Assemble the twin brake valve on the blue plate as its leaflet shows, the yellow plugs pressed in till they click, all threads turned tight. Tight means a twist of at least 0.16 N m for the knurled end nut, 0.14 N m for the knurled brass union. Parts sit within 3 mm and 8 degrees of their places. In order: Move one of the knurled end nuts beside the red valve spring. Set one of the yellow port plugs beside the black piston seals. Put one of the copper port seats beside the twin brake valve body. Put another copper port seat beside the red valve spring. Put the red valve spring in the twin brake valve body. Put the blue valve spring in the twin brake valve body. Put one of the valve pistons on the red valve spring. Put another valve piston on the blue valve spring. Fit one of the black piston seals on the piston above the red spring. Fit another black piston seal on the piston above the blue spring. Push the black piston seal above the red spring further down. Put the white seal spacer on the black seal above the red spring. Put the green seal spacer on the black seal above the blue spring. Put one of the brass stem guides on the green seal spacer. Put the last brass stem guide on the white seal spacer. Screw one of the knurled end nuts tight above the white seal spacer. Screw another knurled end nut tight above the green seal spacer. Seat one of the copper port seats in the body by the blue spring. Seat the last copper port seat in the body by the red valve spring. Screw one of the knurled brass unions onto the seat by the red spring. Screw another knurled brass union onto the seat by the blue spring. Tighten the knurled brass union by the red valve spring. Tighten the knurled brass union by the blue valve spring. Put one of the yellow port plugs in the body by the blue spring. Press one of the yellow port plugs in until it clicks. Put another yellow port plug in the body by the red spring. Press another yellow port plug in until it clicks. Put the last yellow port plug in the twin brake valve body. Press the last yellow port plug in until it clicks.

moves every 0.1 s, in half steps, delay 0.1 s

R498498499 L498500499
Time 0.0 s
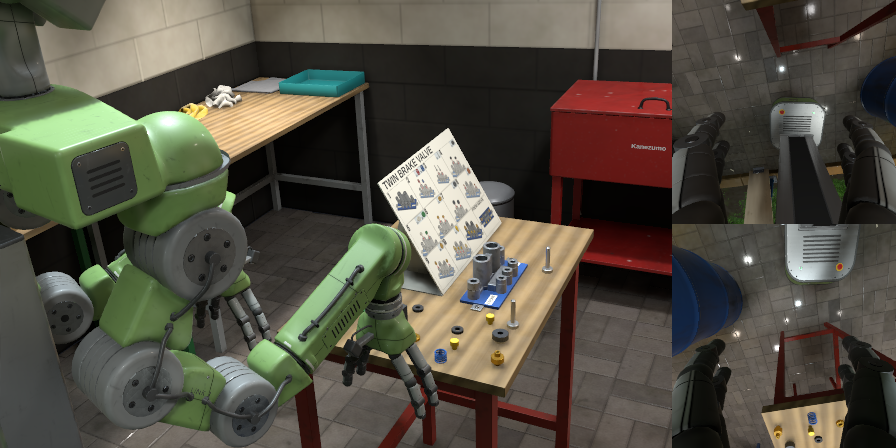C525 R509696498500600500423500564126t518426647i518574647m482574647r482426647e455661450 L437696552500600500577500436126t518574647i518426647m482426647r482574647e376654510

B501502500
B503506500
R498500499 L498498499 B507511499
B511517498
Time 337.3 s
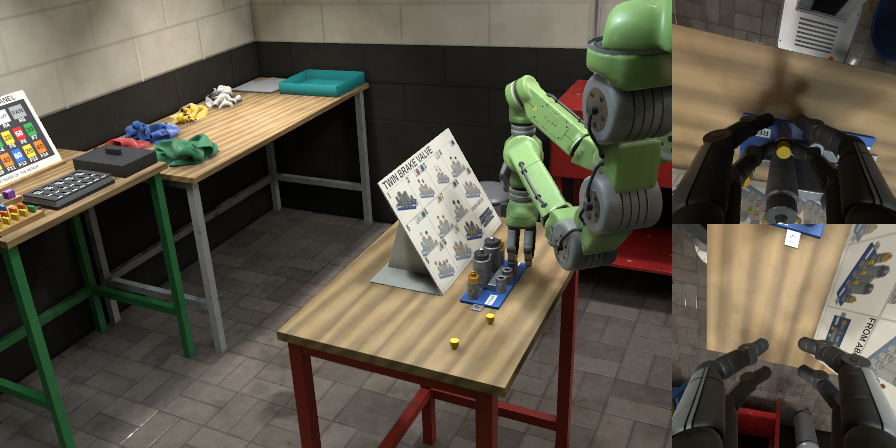C525 R607696696500600500403500525032t518476646i518524646m482524647r482476646e648658637 L594713637500600500467500406021t518518647i518481646m482484646r482516646e607669563

Lm500499500r500499500
Lm500498500r500499500
Lr500500499
Lr500500499
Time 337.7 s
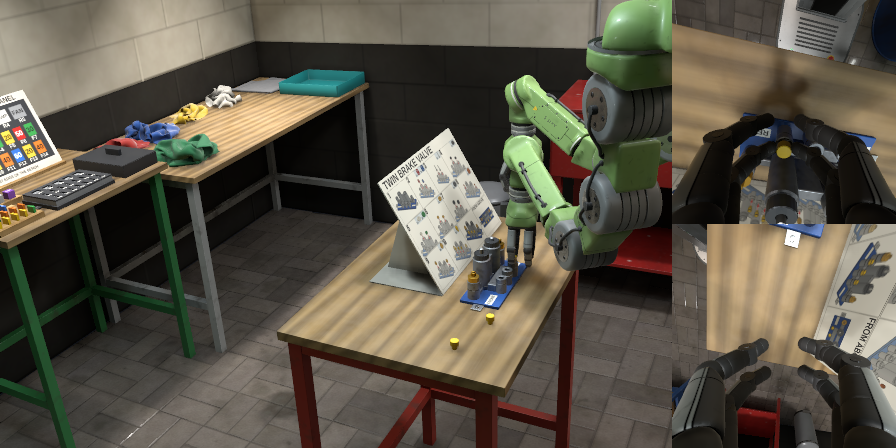C525 R607696697500600500403500525032t518476646i518524646m482524647r482476646e648658637 L594713637500600500467500406021t518518647i518481646m482483646r482516646e607669563

L501498496r500501500
L499490497
L497480497
L499478497r500501500
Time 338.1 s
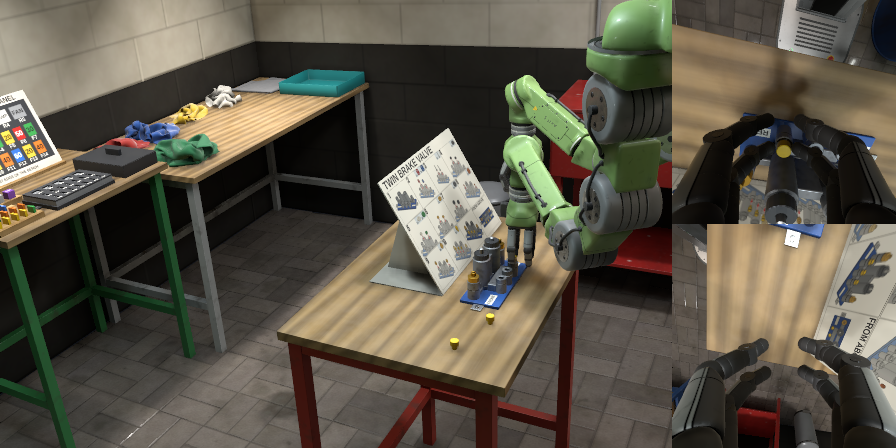C525 R607696697500600500403500525032t518476646i518524646m482524647r482476646e648658637 L594712637500600500467500406021t518518647i518481646m482482646r482517646e606669563

L499480497
L501488498
hold
hold
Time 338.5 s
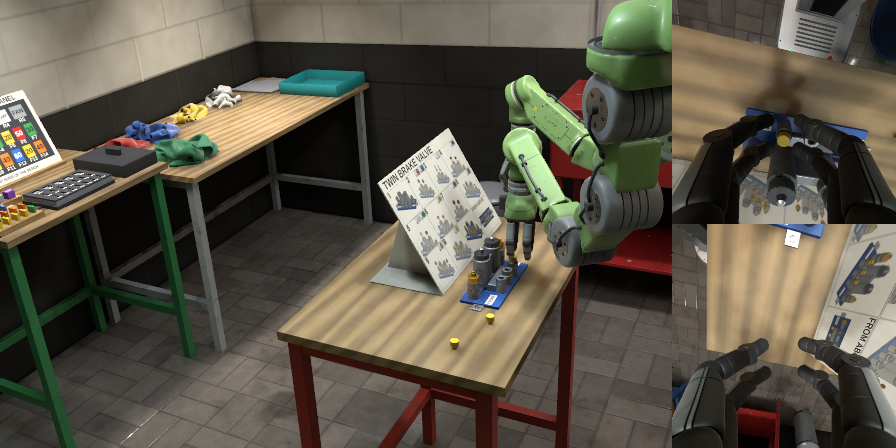C525 R607696697500600500403500525032t518476646i518524646m482524647r482476646e648658637 L593709637500600500467500406021t518518647i518481646m482482646r482518646e606668564

Lt500497500i500502500m500502500r500498500
Lt500495500i500505500m500504500r500496500
Lt500495500
Lt500495500i500505500m500504500r500496500
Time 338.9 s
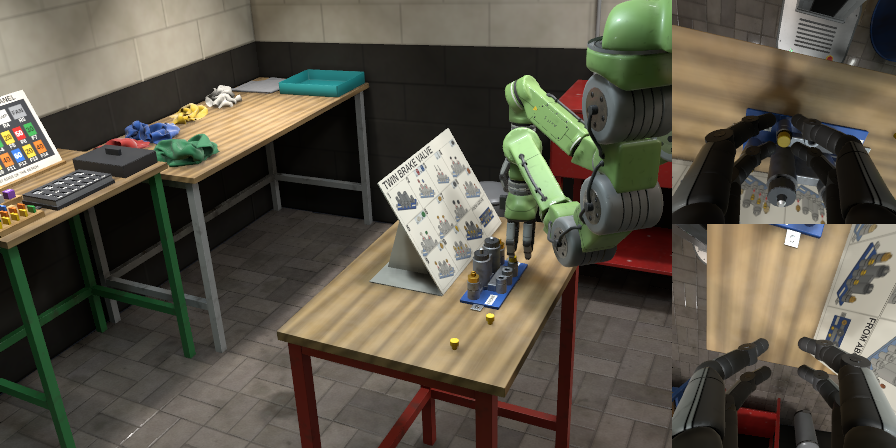C525 R607696697500600500403500525032t518476646i518524646m482524647r482476646e648658637 L593709637500600500467500406015t518514647i518484647m482484646r482516646e606668564

Lt500495500i500505500m500504500r500496500
Lt500495500i500505500m500504500r500496500
Lt500495500i500505500m500504500r500496500
Lt500495500i500505500m500504500r500496500
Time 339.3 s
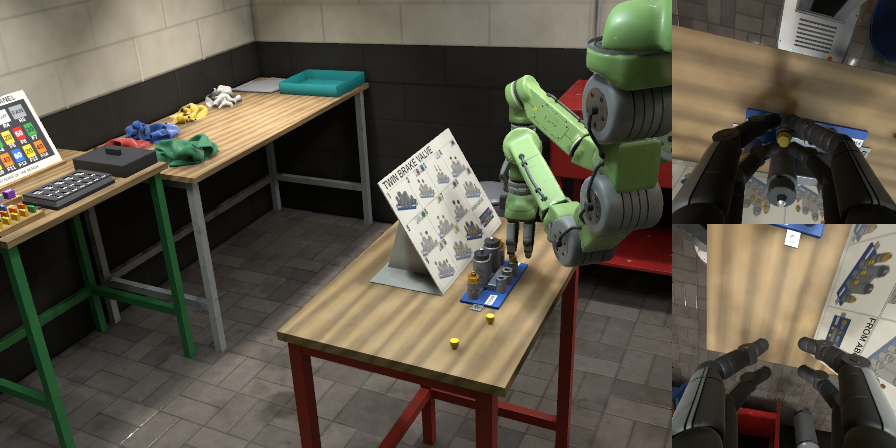C525 R607696697500600500403500525032t518476646i518524646m482524647r482476646e648658637 L593709637500600500467500406003t518508647i518490647m482489646r482511646e606668564

L501500496i500505500m500504500r500496500
L501506496m500504500r500496500
L501512498i500504499m500504500r500496500
L501516498t500495498i500506497m500504498r500496498
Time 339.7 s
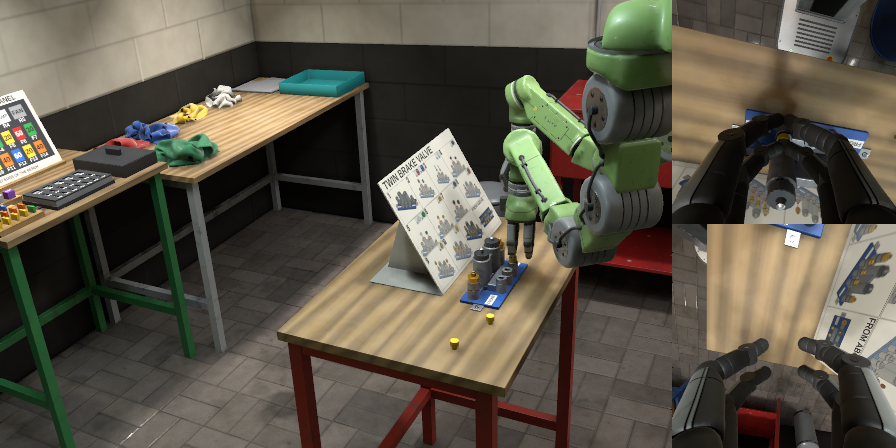C525 R607696697500600500403500525032t518476646i518524646m482524647r482476646e648658637 L593710637500600500467500406000t518506647i518492648m482493646r482507646e606668563

L499522496i500507497m500504498r500496498
L499528496498500499500t500495498i500507497
L499532496
hold
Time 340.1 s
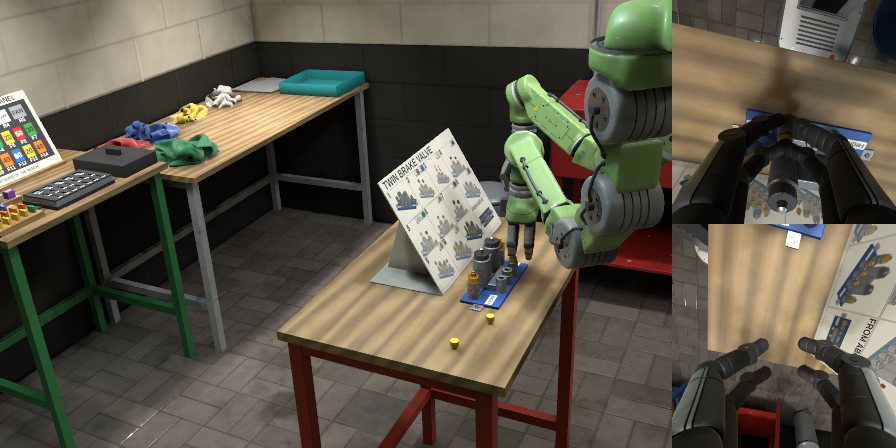C525 R607695696500600500403500525032t518476646i518524646m482524647r482476646e648658637 L593710637499600502467501406000t518505647i518493647m482495645r482508645e606669563

hold
Li500506497
Lt500496498
L498526493m500502500
L498506493t500501499i500501499m500498501r500499501
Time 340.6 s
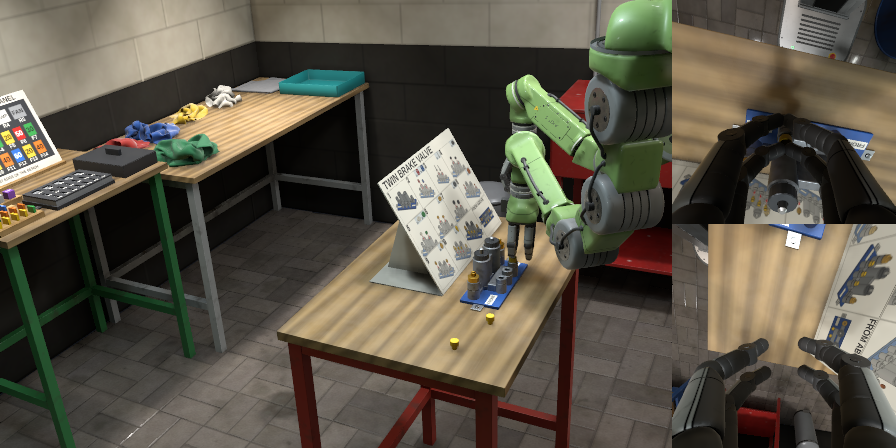C525 R607695696500600500403500525032t518476646i518524646m482524647r482476646e648659637 L593710637498600502467501406000t518505647i518493647m482495644r482508644e607669563

L498480493t500510500i500492500m500491502r500506502
L496444488t500515500i500486500m500487502r500513502
L491418478t500513500m500488501r500512501
L483438452
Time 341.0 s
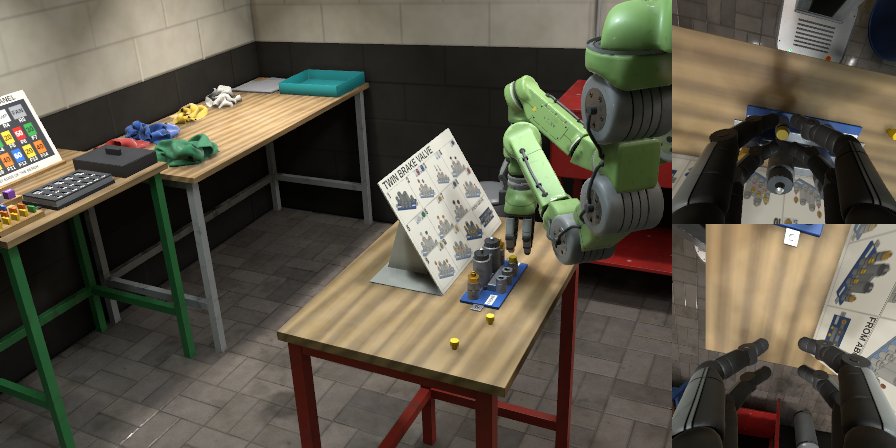C525 R607696697500600500403500525032t518476646i518524646m482524647r482476646e648659637 L592703636500600500467500406017t518517647i518484647m482485646r482515646e606667564

L474472429500498500500
L464506415t501500500
L460530409t500499500
L458542409498498499500i500501500
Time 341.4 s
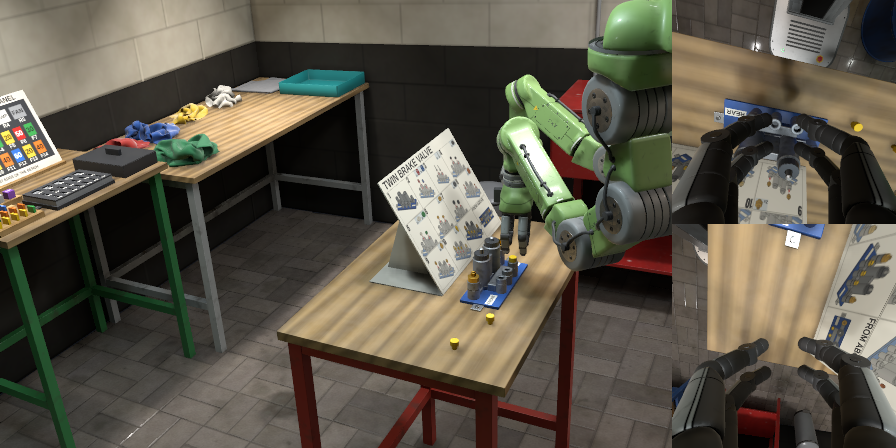C525 R607695696500600500403500525032t518476646i518524646m482524647r482476646e648658637 L586699621500600501468501405026t519521647i518479647m482480646r482520646e606664554

L460544409
L461544408497498501500
L463542408
L467538418
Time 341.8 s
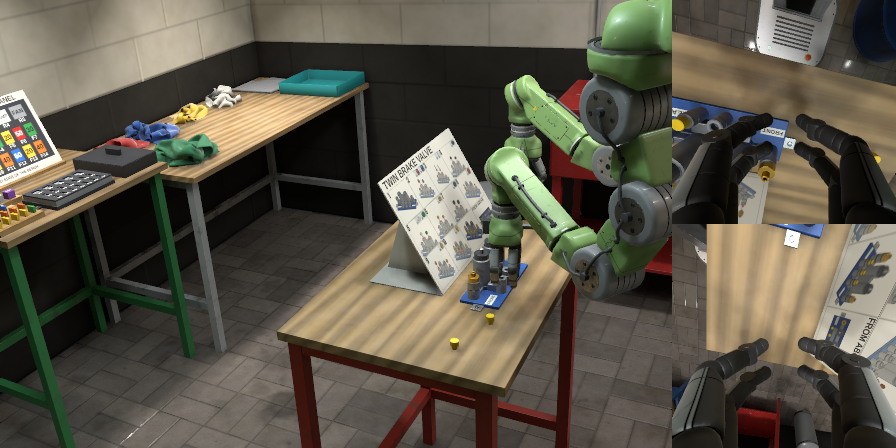C525 R607696697500600500403500525032t518476646i518524646m482524647r482476646e648658637 L577708602500600500469500405025t518520647i518480647m482480646r482521646e609670538

L473534433
L482528455
L490520475
L495510490
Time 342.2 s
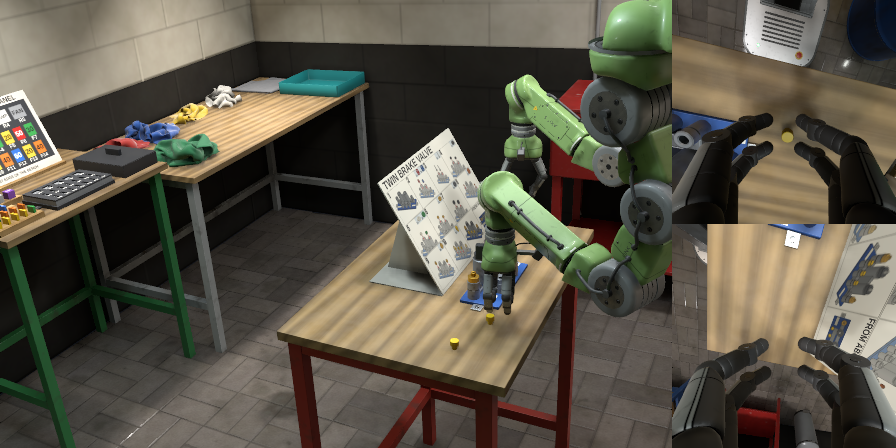C525 R607695696500600500403500525032t518476646i518524646m482524647r482476646e648658637 L572715589500600500469500405025t518520647i518480647m482480646r482521646e614673529

L499502496
L501498498500498500500
hold
hold
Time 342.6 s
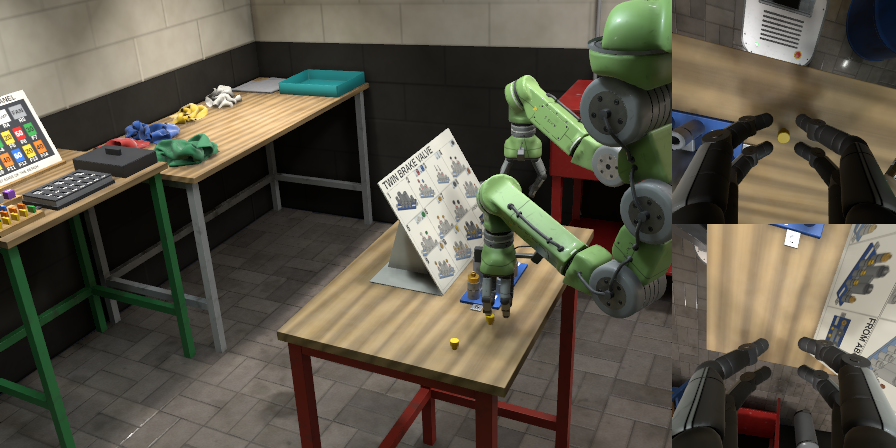C525 R607696696500600500403500525032t518476646i518524646m482524647r482476646e648658637 L571716589500600500470500405025t518520647i518480647m482480646r482521646e615673528

L503516497
L503532497t500497500i500503500m500502500r500498500
L503532499t500495500i500505500m500505500r500496500
L501522498t500495500i500505500r500496500
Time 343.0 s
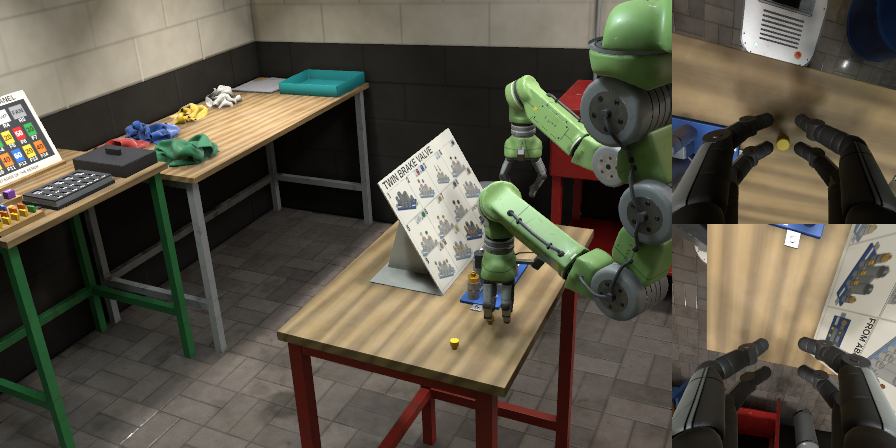C525 R607696696500600500403500525032t518476646i518524646m482524647r482476646e648658637 L571720588500600500470500405022t518518647i518481647m482481646r482520646e615674528

Lt500495500i500505500m500505500r500496500
L501502498i500504500m500505500r500496500
Lt500499500i500501500m500501500r500499500
Lt500497499i500505498m500505498r500495498
Lt500494497i500509496m500510496r500490496
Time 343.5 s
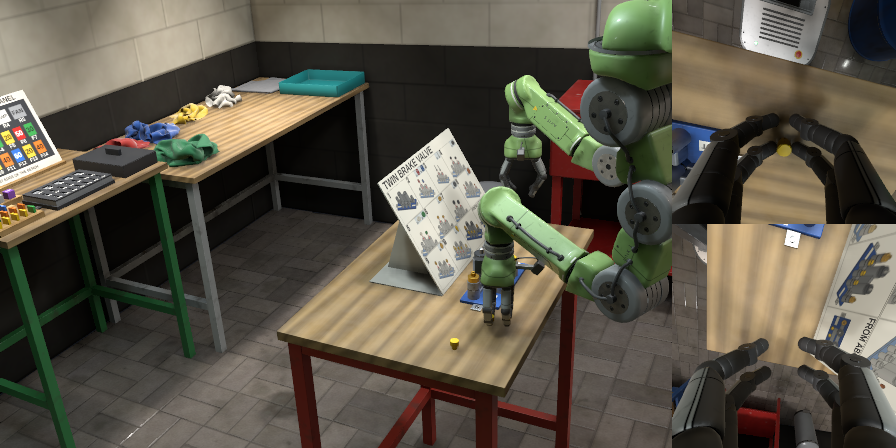C525 R607696696500600500403500525032t518476646i518524646m482524647r482476646e648658637 L571722589500600500470500405010t518513647i518487647m482485647r482517647e616675527

L503496499t500492497i500512495m500513495r500487495
L504478506
L509460516t500497499i500505498m500512495
L521452543500498500500t500503501i500496502m500503499r500496499
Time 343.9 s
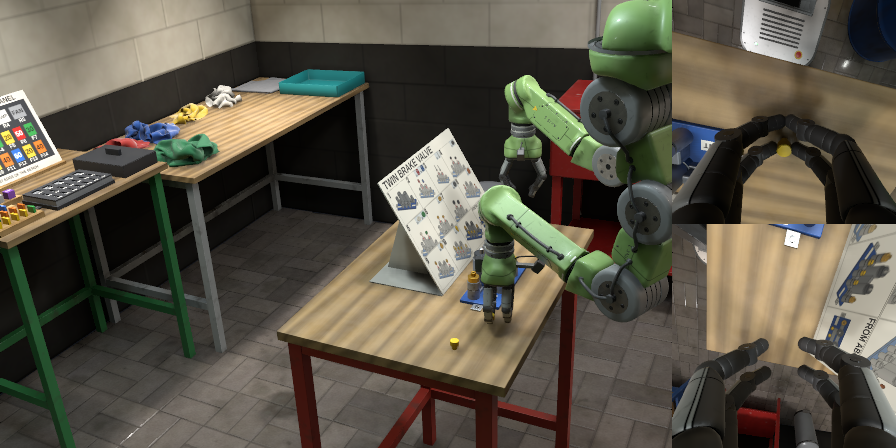C525 R607696696500600500403500525032t518476646i518524646m482524647r482476646e648658637 L572720589500600500470500405000t518507644i518495643m482486646r482515646e615674528

L531454568500494500500
L538462586500494500500i500497501r500496499
L539470592500494500500t500498499i500503498m500509497r500492497
L541476593500494500500t500495498i500508496m500513495r500487495
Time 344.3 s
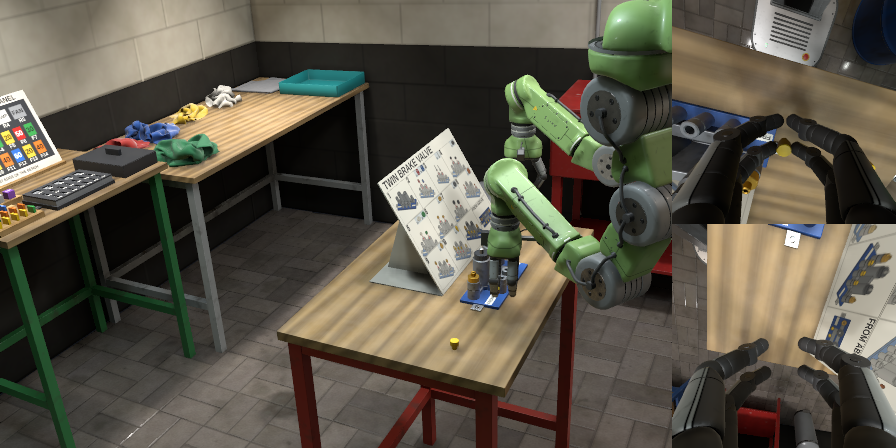C525 R607696696500600500403500525032t518476646i518524646m482524647r482476646e648658637 L577711602500600500473499404003t518510645i518491645m482485647r482516646e610672537

L540480591503494499500t500495498
L537488581503494499500i500505498
L530496566503494499500t500503501i500496502m500504499r500497499
L518506538
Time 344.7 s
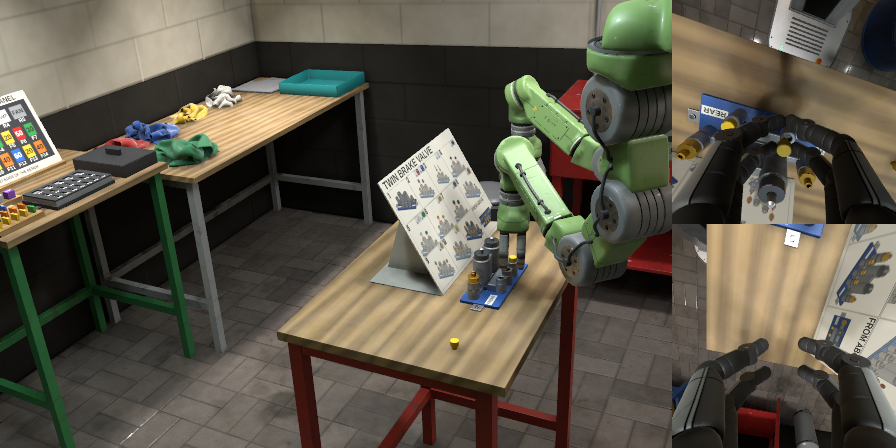C525 R607696697500600500403500525032t518476646i518524646m482524647r482476646e648658637 L586707622500600499477499403000t518508644i518495643m482486646r482515646e606670552

L509512518
L503510503t500498499i500503499m500509497r500491497
Lt500495497i500508496m500513494r500487495
Lt500495498
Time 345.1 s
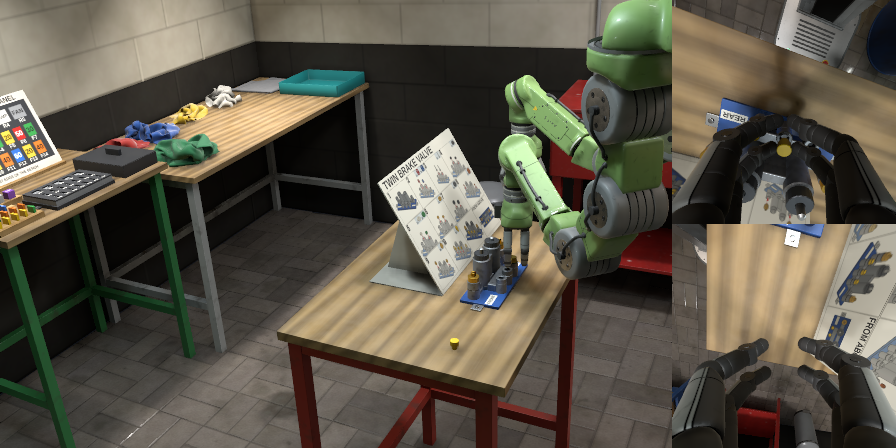C525 R607696697500600500403500525032t518476646i518524646m482524647r482476646e648658637 L589710628500600500479500402002t518510645i518492645m482486647r482516646e606671557

Li500505498m500512495
Lt500503502i500496502m500503499r500496499
Lt500503501
hold
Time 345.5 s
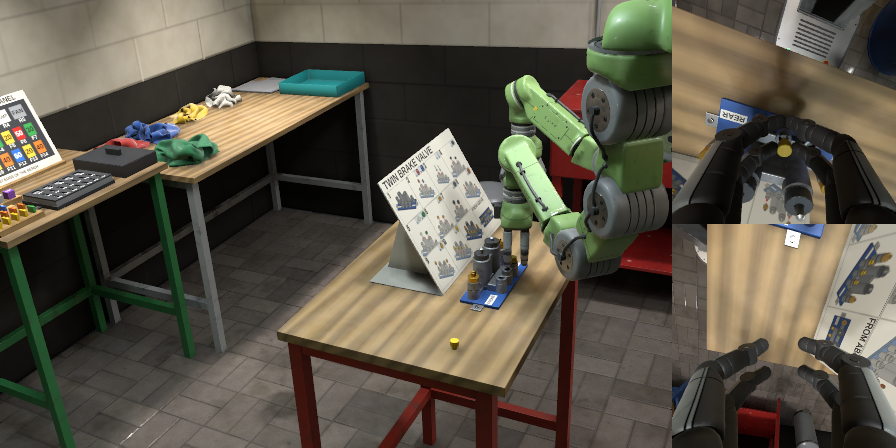C525 R607696696500600500403500525032t518476646i518524646m482524647r482476646e648658637 L589710628500600500479500402000t518508645i518494644m482486646r482516646e606671557

L501498498t500498499i500503499m500508497r500491497
Lt500494498i500507496m500513495r500487495
Lt500495498
L501500498
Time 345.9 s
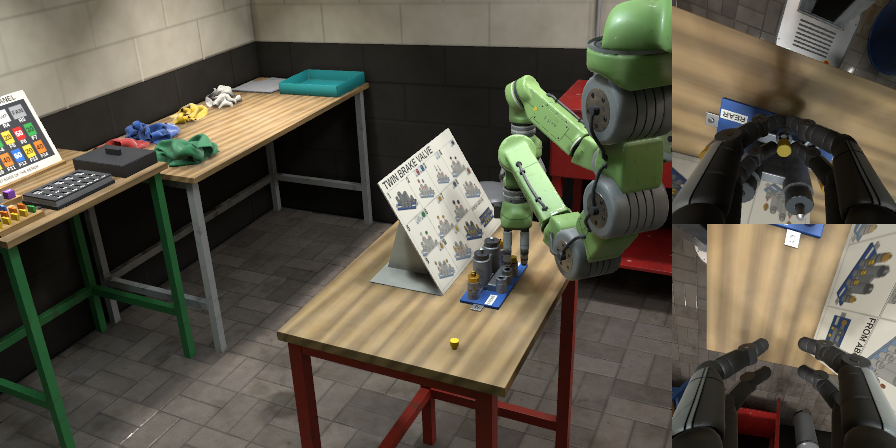C525 R607696697500600500403500525032t518476646i518524646m482524647r482476646e648658637 L589709628500600500479500402000t518508644i518495643m482486646r482515646e606671557

L501510498t500503501i500496502m500503499r500497499
L501518498
L501516498500498500500
L501510496t500499500i500501500m500506498r500494498
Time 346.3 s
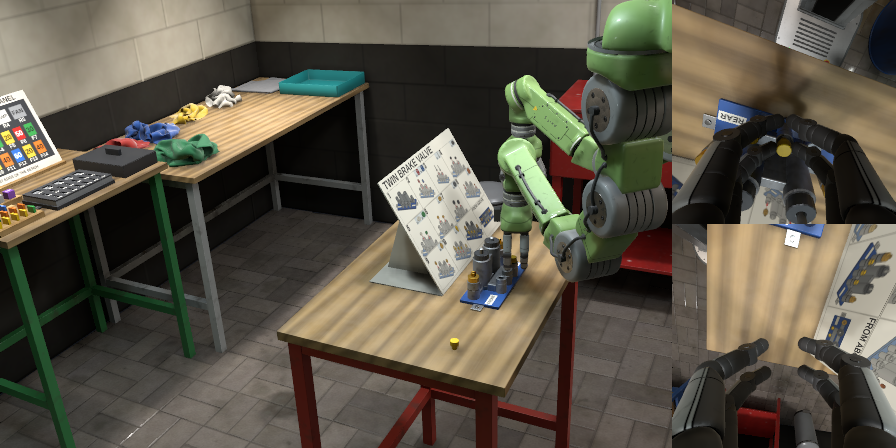C525 R607696697500600500403500525032t518476646i518524646m482524647r482476646e648658637 L589712628500600500479500402002t518510645i518492645m482485646r482516646e606671556

L499506497499498502500t500502500i500499500m500504498r500496498
L501502498500496500500t500506501i500494501m500499500r500500499
L501498498500496500500t500508502i500490502m500496501r500502501
L501498498r500503501
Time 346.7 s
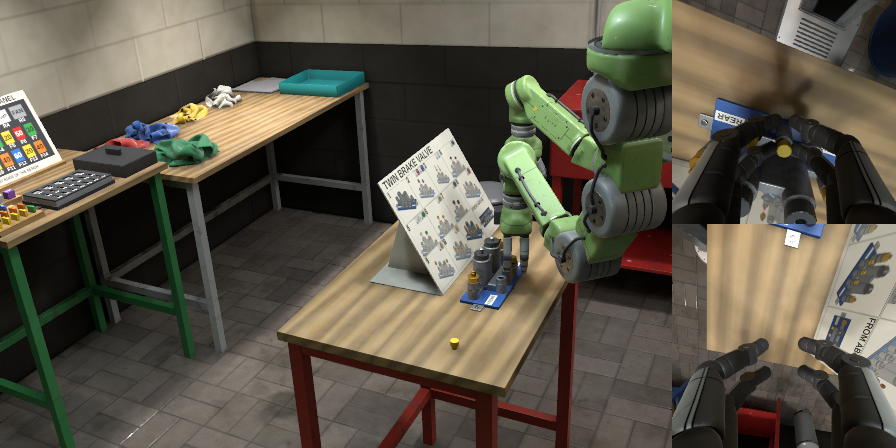C525 R607696697500600500403500525032t518476646i518524646m482524647r482476646e648658637 L588713628500600500481500402010t518514646i518489645m482485646r482516646e606672556

Lt500503501m500497501
Lm500498500r500501500
Lt500501500m500499500
L501488496i500499500
L499480496502500501500
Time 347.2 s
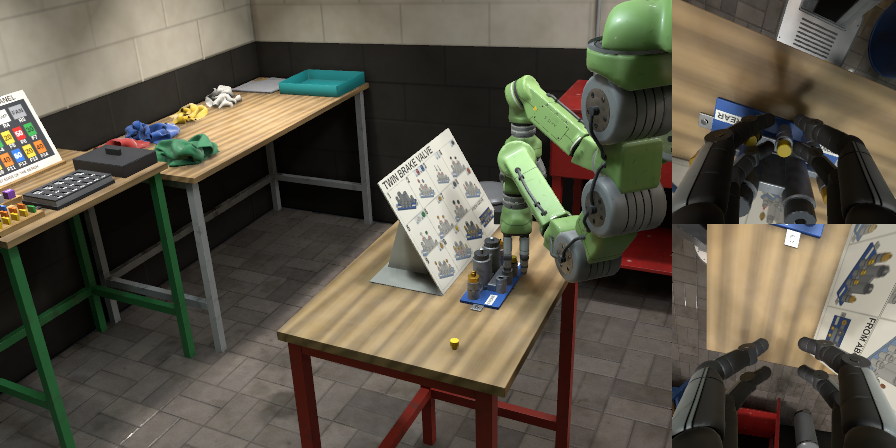C525 R607696697500600500403500525032t518476646i518524646m482524647r482476646e648658637 L588713628500600499481499402020t518518647i518482647m482481647r482519647e606672557

L499478497
L501482498
L501488496
hold
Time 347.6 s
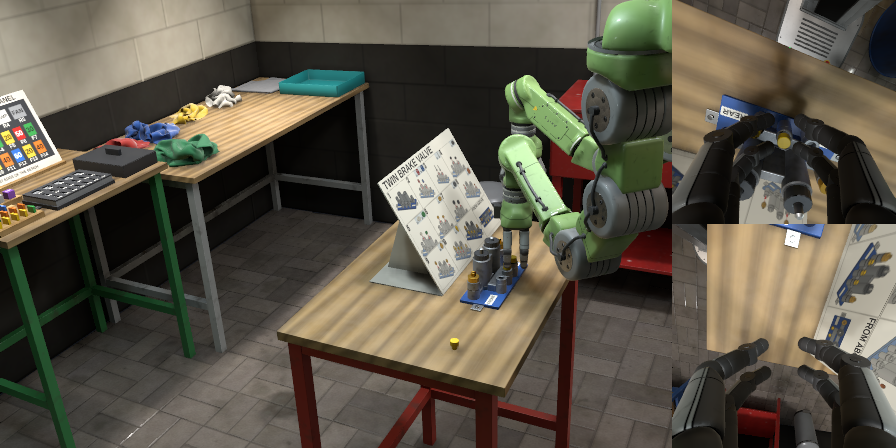C525 R607696696500600500403500525032t518476646i518524646m482524647r482476646e648658637 L588709628500600500482500402021t518518647i518482647m482481647r482519647e606671557

hold
Lt500496500i500503500m500504500r500497500
Lt500494500i500505500m500506500r500495500
Lt500494500i500505500m500506500r500495500
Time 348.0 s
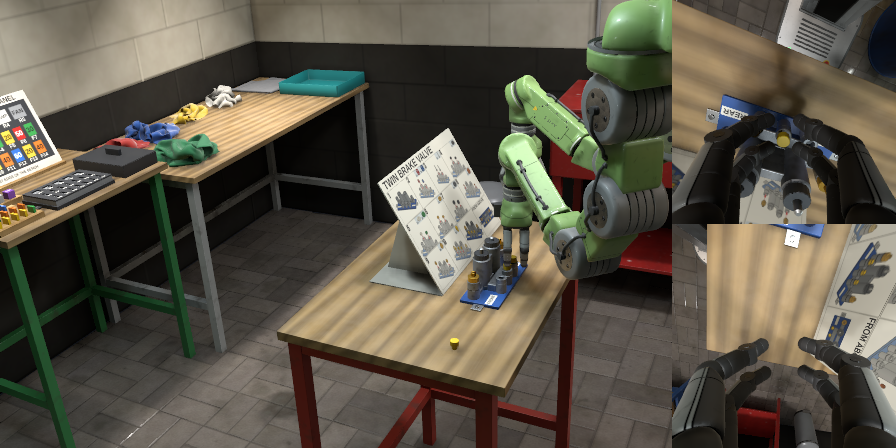C525 R607696697500600500403500525032t518476646i518524646m482524647r482476646e648658637 L588709628499600500481500402018t518516647i518483647m482483647r482517647e606671557

Lt500494500i500505500m500506500r500495500
Lt500494500i500505500m500506500r500495500
Lt500494500i500505500m500506500r500495500
Lt500495500i500505500m500506500r500495500
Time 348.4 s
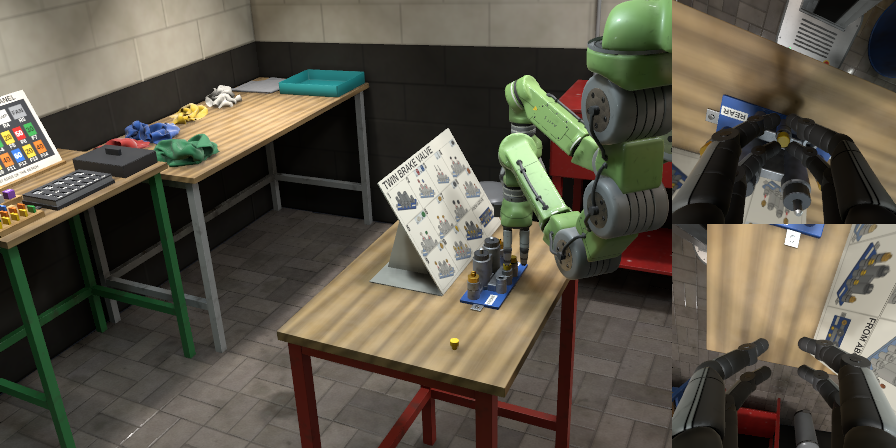C525 R607696697500600500403500525032t518476646i518524646m482524647r482476646e648658637 L588709628499600500481500402004t518508647i518489647m482490647r482511647e606671557

Li500505500r500494500
L501500498t500498499i500502499m500503499r500498499
L501506498t500489495i500515493m500516492r500485493
L501514498t500485492i500521489m500521488r500480489
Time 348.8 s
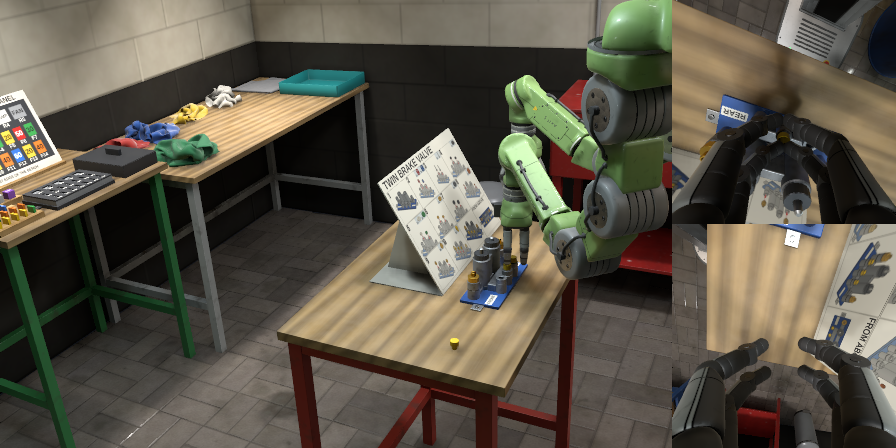C525 R607696697500600500403500525032t518476646i518524646m482524647r482476646e648658637 L588709628499600500481500402000t518505647i518492647m482494647r482507647e606671557

L501516498t500493497i500511496m500511495r500490496
L501520496t500497498i500505498m500504498r500496498
L500528494t500498499r500496499
L499532496499500497500i500505498m500503499r500496499
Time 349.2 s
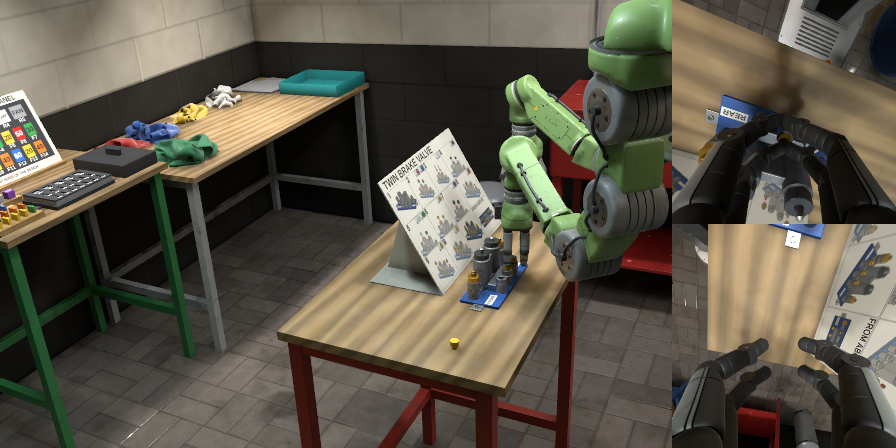C525 R607695696500600500403500525032t518476646i518524646m482524647r482476646e648658637 L588710629499600501482501402000t518505647i518493647m482496645r482508645e606671557

Lt500497498r500496500
Li500504498m500502500r500496500
hold
Lr500496501
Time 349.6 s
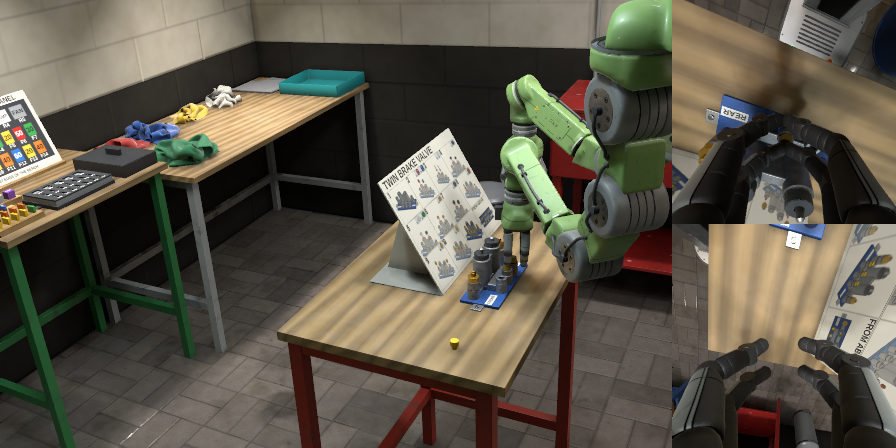C525 R607695696500600500403500525032t518476646i518524646m482524647r482476646e648659637 L588711629498600502482501402000t518505646i518493647m482497644r482509644e606672557

L498524493t500497499m500501501r500496501
L498504493t500502500i500499499m500495502r500501502
L498478493t500511500i500491500m500486503r500509503
L500446494t500516500i500486500m500481502r500516502
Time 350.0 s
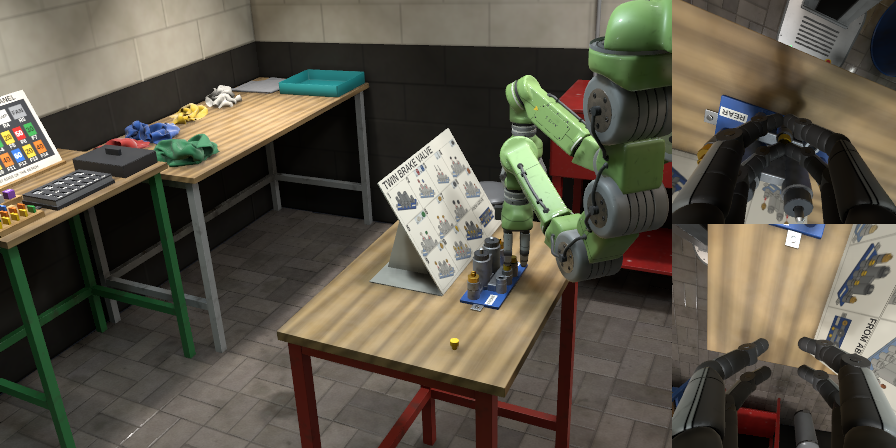C525 R607696696500600500403500525032t518476646i518524646m482524647r482476646e648659637 L588710628499600500482500402000t518507646i518492646m482494645r482509645e606672557

L500418494r500513501
L494418481m500492500r500507500
L481430459r500502500
L465460439m500500501
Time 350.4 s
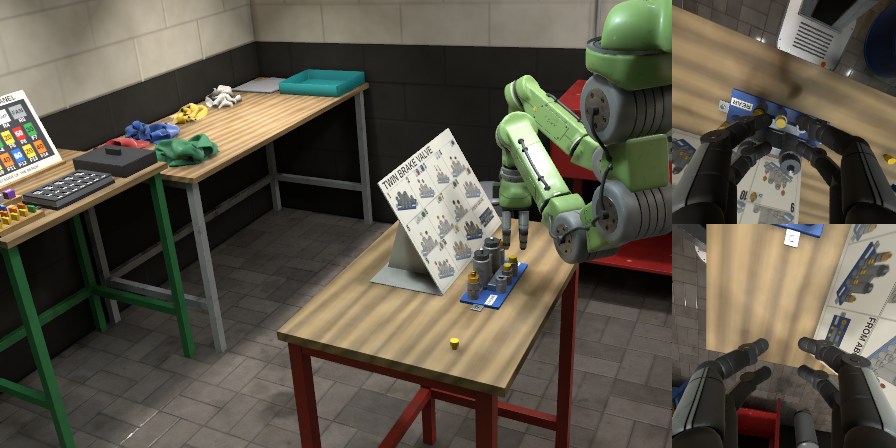C525 R607696697500600500403500525032t518476646i518524646m482524647r482476646e648658637 L587695626500600500482500402027t518521646i518479646m482478646r482523646e606662557

L451494423m500501500r500499500
L445520415500502500500t500499500i500501500
L444532412
L445534410m500501500
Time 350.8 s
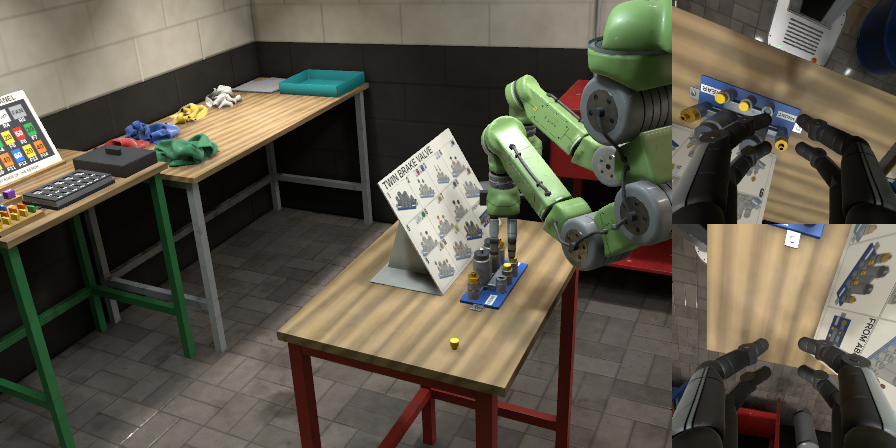C525 R607696696500600500403500525032t518476646i518524646m482524647r482476646e648658637 L576694609501600501481501402027t518521646i518479646m482478646r482522646e606659545

L447536411m500501500r500499500
L447536411497502501500
L447536411
L446536413
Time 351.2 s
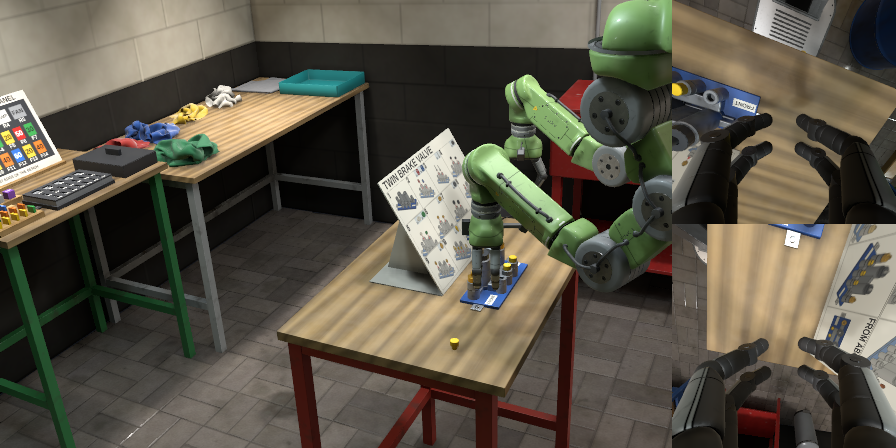C525 R607695696500600500403500525032t518476646i518524646m482524647r482476646e648658637 L564702591501600501480501402026t518521646i518479646m482479646r482521646e610664535

L444536412
L448538418
L459540430499502502500
L471538451
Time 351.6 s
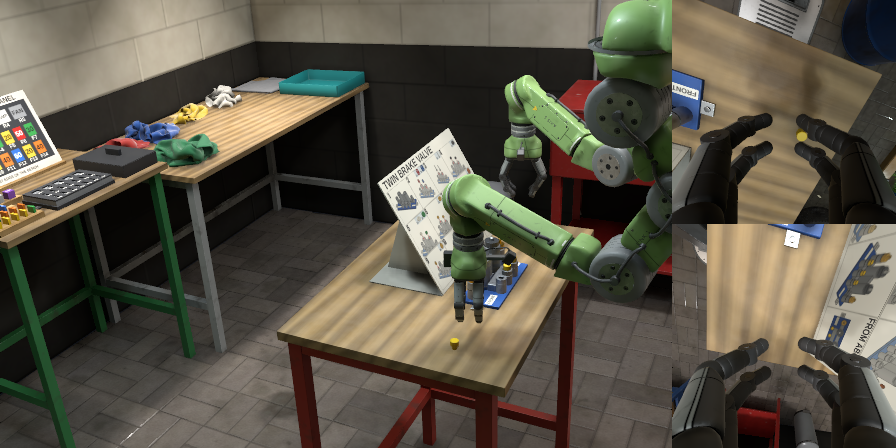C525 R607696696500600500403500525032t518476646i518524646m482524647r482476646e648658637 L553710573501600501480501402026t518521646i518479646m482479646r482521646e614666531

L482530472
L493520489
hold
hold
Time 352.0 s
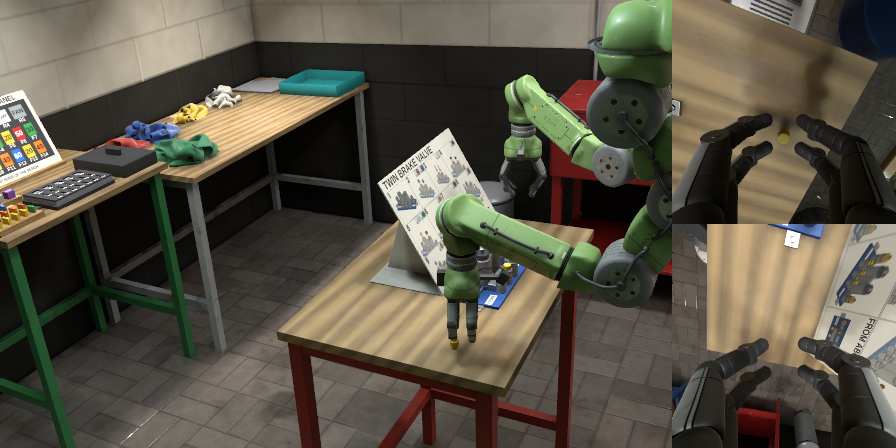C525 R607696696500600500403500525032t518476646i518524646m482524647r482476646e648658637 L550716568500600500479500402026t518521646i518479646m482479646r482521646e615669531

hold
hold
hold
L501516498
L501532498t500498500i500502500m500502500r500498500
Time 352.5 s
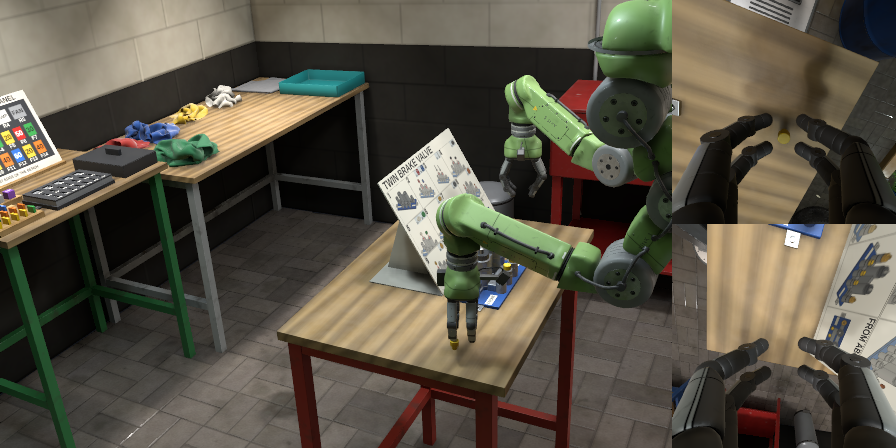C525 R607696696500600500403500525032t518476646i518524646m482524647r482476646e648658637 L549716568500600500479500402026t518521646i518479646m482479646r482521646e615669531

L501532498t500496500i500504500m500505500r500496500
L501522498t500496500i500504500
Lt500496500i500504500m500505500r500496500
L503502499t500496500i500504500m500505500r500496500
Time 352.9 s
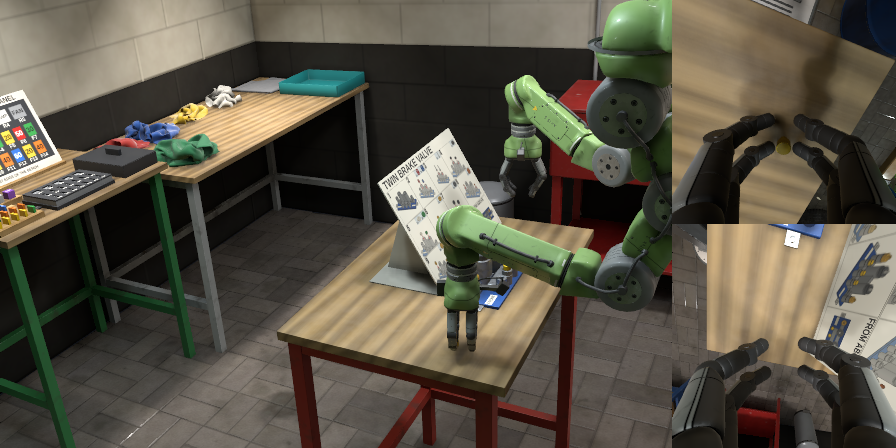C525 R607696696500600500403500525032t518476646i518524646m482524647r482476646e648658637 L549722568500600500479500402019t518517646i518482646m482483646r482518646e616671531

L503500499t500496500i500504500r500496500
Lt500499499i500501499m500502499r500498499
Lt500497498i500505498m500507497r500493497
Lt500494497i500510496m500512495r500488495
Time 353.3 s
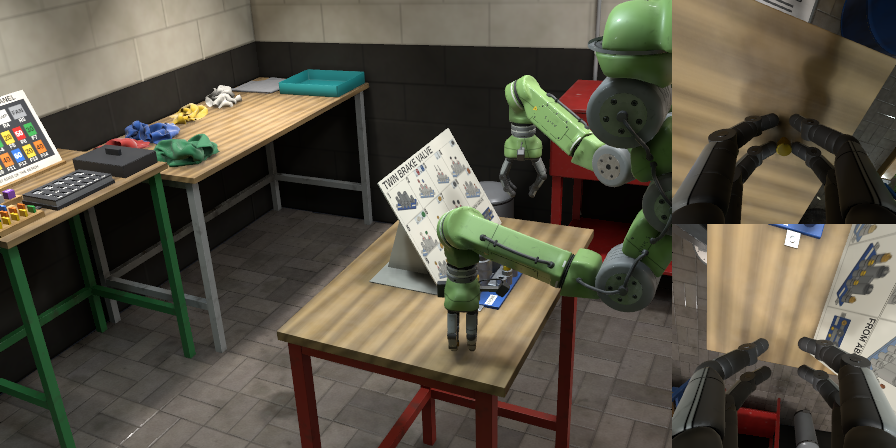C525 R607696696500600500403500525032t518476646i518524646m482524647r482476646e648658637 L549722568500600500479500402011t518513646i518486646m482485647r482516646e616671530

Lt500494498i500510496m500513495r500487495
hold
hold
L512486515t500503501i500497501m500506498r500494498
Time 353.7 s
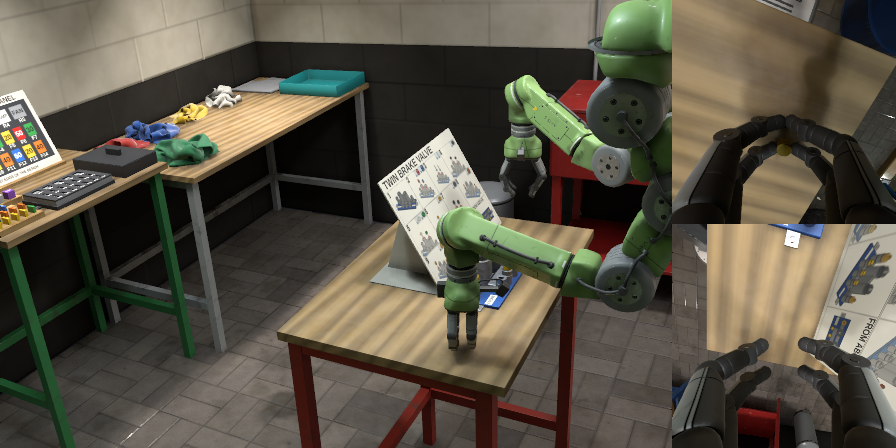C525 R607696696500600500403500525032t518476646i518524646m482524647r482476646e648658637 L549723568500600500479500402000t518508644i518494643m482486646r482515646e616671530

L524472534t500504501i500494502m500504498r500497499
L539466556t500502501i500496502m500506498r500495499
L554468576t500497499i500503499m500511496r500489496
L558472587t500495498i500507497m500513495r500487495
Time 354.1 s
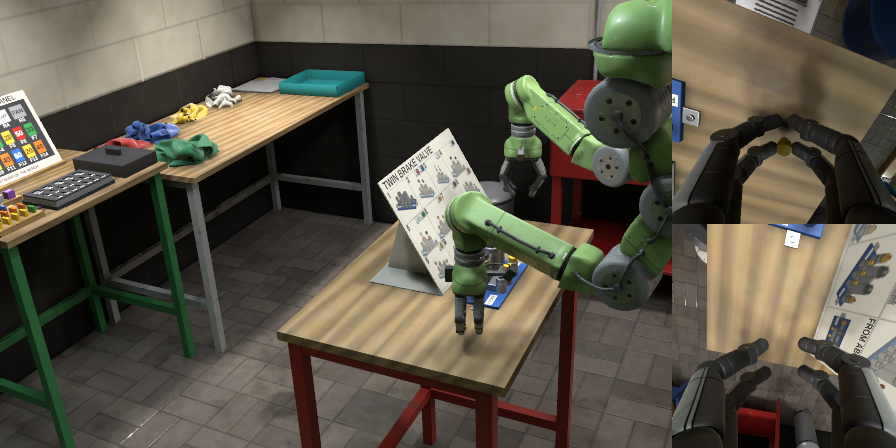C525 R607696696500600500403500525032t518476646i518524646m482524647r482476646e648658637 L556717577500600500479500402005t518511645i518490644m482486646r482516646e615670530

L560472589
L560474589m500512495
L560474589t500502501i500499501m500508497r500492497
L560474589t500505502i500494502m500503499r500497499
